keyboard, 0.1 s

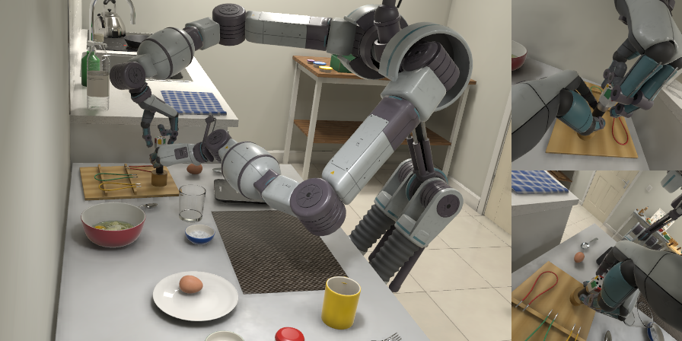R -243 648 1783, 1 100 0, 91 -1 42, 30, tips 21 23 153, 22 93 155, 9 54 92. L -241 714 1777, -44 57 69, 85 0 53, 8, tips 23 -37 154, 25 -75 155, 9 -56 78. Base. Camera 808, 4 37 93, 99 -11 0

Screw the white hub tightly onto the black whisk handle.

R> x6 thumb 0 1 0 index 0 -2 0 L> x8
